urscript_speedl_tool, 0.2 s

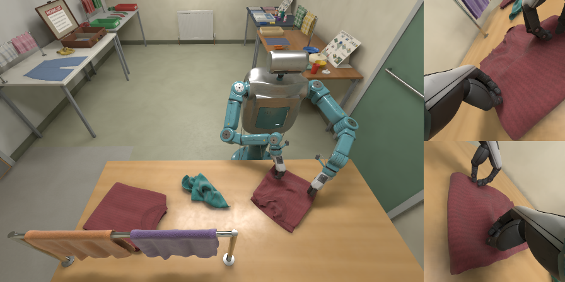R 375 949 643, 0 100 0, 17 0 -99, 6, tips 15 37 124, 21 57 125, 4 57 125. L 534 949 532, 0 100 0, 71 0 71, 5, tips 15 -37 124, 21 -57 125, 4 -57 125. Base. Camera 1793, 0 72 70, 100 1 0

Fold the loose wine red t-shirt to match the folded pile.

speedl(in_tool([0.004, -0.002, 0.005, 0.00, 0.00, 0.00]), a=5) # right
rq_move(238) # right
set_thumb([0.000, 0.000, 0.000]) # right
set_index([0.000, 0.000, 0.000]) # right
set_middle([0.000, 0.000, 0.000]) # right
speedl(in_tool([0.000, 0.000, 0.005, 0.00, 0.00, 0.00]), a=5) # left
rq_move(239) # left
set_thumb([0.000, 0.000, 0.000]) # left
set_index([0.000, 0.000, 0.000]) # left
set_middle([0.000, 0.000, 0.000]) # left
set_base([0.000, 0.000, 0.00])
